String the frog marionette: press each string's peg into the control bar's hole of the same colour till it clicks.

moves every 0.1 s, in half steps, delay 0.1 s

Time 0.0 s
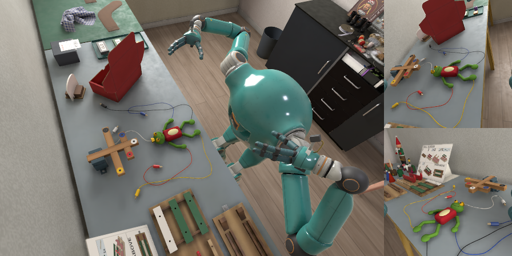C557 R510654447475507403404508525126t500425646i512574647m488574647e593675523 L577638329427529562568540561126t500575645i512426647m488426647e612687257

hold
R500496500e491512499 L500496500
R500486500e479540499 L502486501e493486500
R500474500e469548498 L502474501e490474501
R500462500499500502500e465536496 L502462501499500502500e491462504
R500452500e461520495 L502452501e493452503
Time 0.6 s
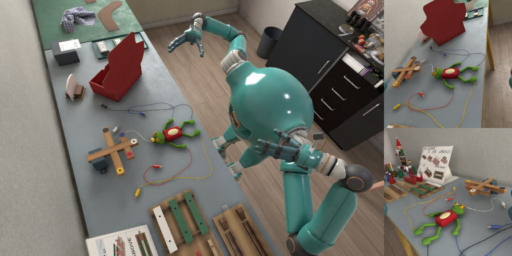C557 R510648447475506403404508525126t500425646i512574647m488574647e587683523 L578632329427528562567541561126t500575645i512426647m488426647e611681258

R500444500e455510497 L502444501e495444501
R500448500e463500496 L500450500e496450502
R500456500e473492495 L500456500e495458504
R502458501e478490494 L502458501e496462507
R503458499499500502500e478486494 L502458501499500502500e495462509
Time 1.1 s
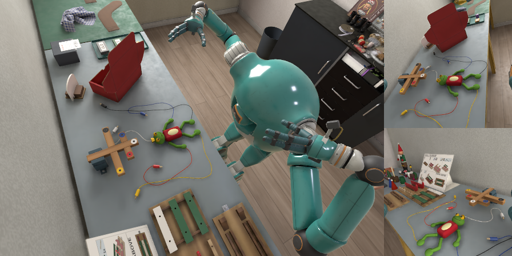C557 R510634448475507403404507525126t500425646i512574647m488574647e577682522 L578619330427528562567541561126t500575645i512426647m488426647e610667259

R501458498e478484494 L502460501e495462509
R500458500e475482495 L502458501e497462510
R502460501e478482494 L502458501e498464511
R502458501e476480493 L502458501e497464512
R501458498e476480493 L500460500e498466515
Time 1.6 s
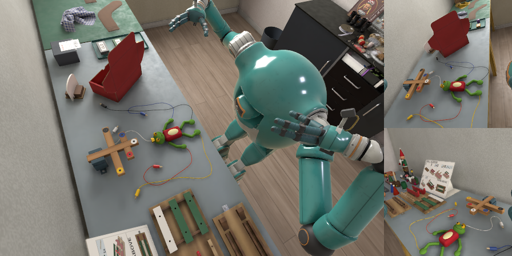C557 R511623448475506403404507525126t500425646i512574647m488574647e571678520 L579607330427528562567542561126t500575645i512426647m488426647e609657261

R498462499e478480489 L500464500e500472519
R498464499e477482488 L500464500e501474522
R499468497e476484486 L497468498e503480525
R497480498501500498500e480490483 L495480497501500498500e506494529
R495494497502500497500e481500481 L493494496502500497500e507502520
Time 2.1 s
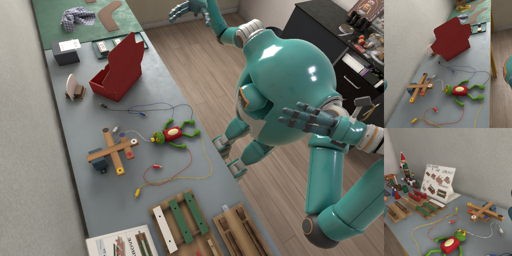C557 R510614448475506403404507525126t500425646i512574647m488574647e565673516 L578598330427528562568542561126t500575645i512426647m488426647e609651268

R495504497e487506487 L493502496
hold
hold
hold
hold
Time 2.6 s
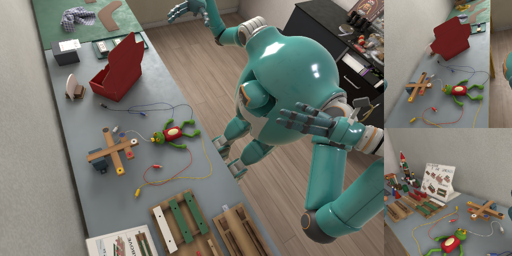C557 R510614447475507403404508526126t500425646i512574647m488574647e563674514 L577598329427529562568540561126t500575645i512426647m488426647e610652269

B502502501
B506507503
B512514506
B518521509
B523526512
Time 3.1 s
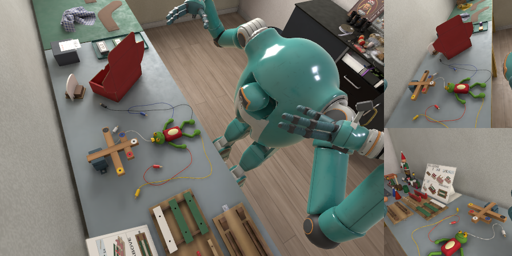C557 R507614439477507403403508524126t500425646i512574647m488574647e559674506 L577598322426529561567541562126t500575645i512426647m488426647e610652262

B526530514
B528533515
B529534515
L501500498 B528533514
B527531514
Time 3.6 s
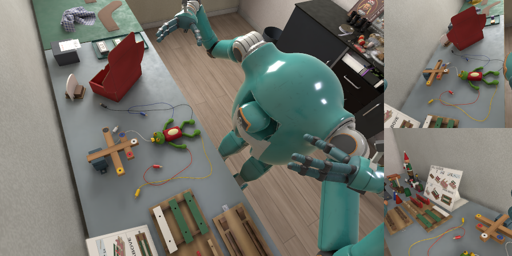C557 R500614410482507402402508519126t500425646i512574647m488574647e548674480 L576598297423529557563540566126t500575645i512426647m488426647e613652239

B523527512
B519521510
B513515507
B508509504
hold
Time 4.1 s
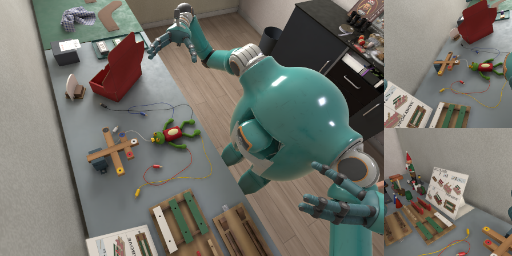C557 R496614392485507401402508515126t500425646i512574647m488574647e542674464 L576598281421528554561540568126t500575645i512426647m488426647e615652226

hold
hold
hold
hold
hold
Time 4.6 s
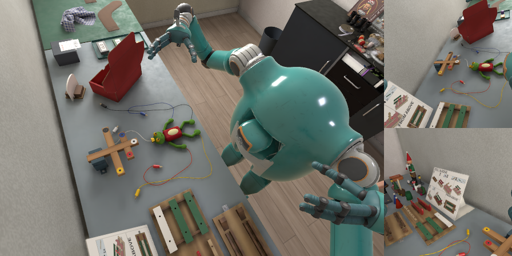C557 R496614392485507401402508515126t500425646i512574647m488574647e542674465 L576598282421529554561540568126t500575645i512426647m488426647e614652226

hold
hold
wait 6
R491512495503500502500
R482524491510500503500
R468536490516502505500
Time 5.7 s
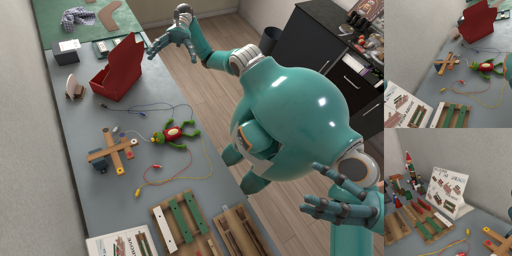C557 R495616392485509402401507515126t500425646i512574647m488574647e542674464 L576598282421529554561541568126t500575645i512426647m488426647e614652226

R457542490524502507500
R450546491530502509500
R446548493534504509500
R445548495536504510500
R445546495536504510500
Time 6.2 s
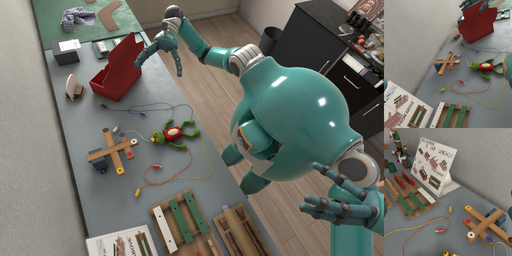C557 R482629389482533407402496518126t500425646i512574647m488574647e535666467 L576598282421529554561541568126t500575645i512426647m488426647e615652226

R443546494537504508500
R442546496537504508500e468444514
R439548496535504507500e469442512
R437550497535504507500e465444504
R432552497535502507500 L500500500
